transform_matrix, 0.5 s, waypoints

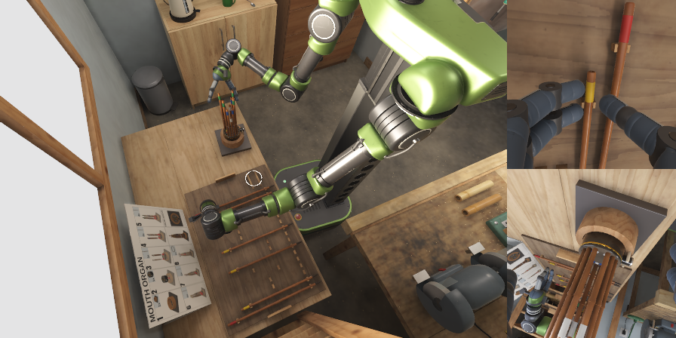R 464 -377 937, 18 66 -73, -90 -18 -39, 126, tips 0 -75 146, 12 74 147, -12 74 147. L 649 143 821, 3 -17 -98, 11 -98 18, 13, tips 0 15 145, 12 -14 146, -12 -14 147. Base. Camera 559 502 1911, -12 -43 -90, -96 28 0
right matrix: 0.388 -0.904 0.180 0.464 -0.733 -0.184 0.655 -0.377 -0.559 -0.386 -0.734 0.937; gripper: 0.126; thumb: 0.000 -0.075 0.146; index: 0.012 0.074 0.147; middle: -0.012 0.074 0.147
left matrix: 0.994 0.108 0.025 0.649 0.111 -0.978 -0.175 0.143 0.006 0.177 -0.984 0.821; gripper: 0.013; thumb: 0.000 0.015 0.145; index: 0.012 -0.014 0.146; middle: -0.012 -0.014 0.147
base: 0.000 0.000 0.000

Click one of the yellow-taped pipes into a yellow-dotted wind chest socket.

right matrix: 0.389 -0.904 0.179 0.464 -0.731 -0.185 0.656 -0.377 -0.560 -0.386 -0.733 0.937
left matrix: 0.994 0.109 0.018 0.649 0.111 -0.977 -0.181 0.139 -0.002 0.182 -0.983 0.789; gripper: 0.012; thumb: 0.000 0.015 0.146; index: 0.012 -0.014 0.147
